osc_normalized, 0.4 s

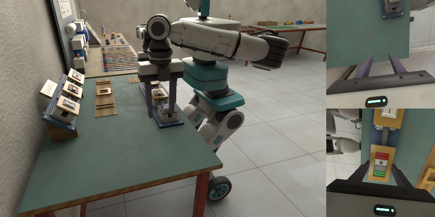R 313 -156 83, 0 0 -100, 100 -3 0, 83. L 428 421 187, 0 0 -100, -100 3 0, 62. Base. Camera 595 950 508, -27 -83 -49, -95 32 -1

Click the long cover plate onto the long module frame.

[0.001, 0.002, -0.125, 0.000, 0.000, 0.000, -0.14, 0.000, 0.000, 0.000, 0.000, 0.000, 0.000, 0.04, 0.000, 0.000, 0.000]
